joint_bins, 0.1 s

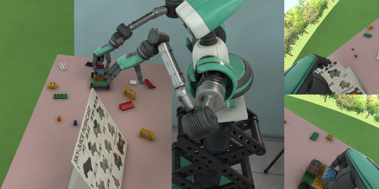R joints 112 66 -105 116 66 -47 59, 561 -180 76, -2 23 -97, 100 9 0, 15, tips 16 25 124, 15 67 125, 7 45 63, -10 42 56, -22 42 51. L joints 119 81 -59 130 92 -98 48, 416 269 322, 0 0 -100, -100 0 0, 96, tips 15 12 123, 21 -106 124, 4 -106 125, -12 -107 122, -28 -104 102. Torso joints 140. Base. Camera 349 1708 1251, 0 -82 -57, -100 -6 8

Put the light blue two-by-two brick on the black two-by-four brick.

126 127 127 127 126 130 129 0 129 134 126 129 122 126 128 128 128 128 128 128 128 128 128 128 128 128 128 128 128 128 255 128 128 128 128 128 128 128 128 128 128 128 128 128 128 128 128 128 128 128
